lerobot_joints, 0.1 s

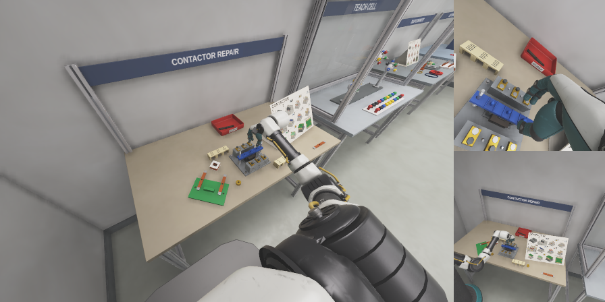R joints 15 45 90 44 -69 3, 503 -494 147, 0 0 -100, 100 -4 0, 38, tips 15 20 125, 24 73 126, 7 73 126, -10 40 66, -21 39 59. Torso joints 455. Base. Head -32 46. Camera 60 -48 709, 59 -36 -72, -52 -85 0
{"j1.pos": 15.4, "j2.pos": 45.5, "j3.pos": 90.3, "j4.pos": 43.6, "j5.pos": -68.7, "j6.pos": 2.5, "grip.pos": 39, "thumb_x.pos": 14.9, "thumb_y.pos": 20.4, "thumb_z.pos": 124.5, "index_x.pos": 24.1, "index_y.pos": 73.1, "index_z.pos": 125.8, "middle_x.pos": 6.7, "middle_y.pos": 73.5, "middle_z.pos": 125.5, "ring_x.pos": -10.1, "ring_y.pos": 40.2, "ring_z.pos": 65.9, "little_x.pos": -21.2, "little_y.pos": 39.2, "little_z.pos": 59.3, "t1.pos": 454.9, "forward.pos": 0.0, "left.pos": 0.0, "turn_left.pos": 0.0, "pan.pos": -31.5, "tilt.pos": 45.9}

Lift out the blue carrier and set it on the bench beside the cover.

{"j1.pos": 15.6, "j2.pos": 42.5, "j3.pos": 88.3, "j4.pos": 42.8, "j5.pos": -67.5, "j6.pos": -1.5, "grip.pos": 40, "thumb_x.pos": 15.2, "thumb_y.pos": 20.7, "thumb_z.pos": 124.5, "index_x.pos": 24.0, "index_y.pos": 73.1, "index_z.pos": 125.8, "middle_x.pos": 6.7, "middle_y.pos": 73.6, "middle_z.pos": 125.5, "ring_x.pos": -10.1, "ring_y.pos": 40.2, "ring_z.pos": 65.4, "little_x.pos": -20.9, "little_y.pos": 39.3, "little_z.pos": 59.4, "t1.pos": 454.9, "forward.pos": 0.0, "left.pos": 0.1, "turn_left.pos": 0.0, "pan.pos": -31.5, "tilt.pos": 45.9}
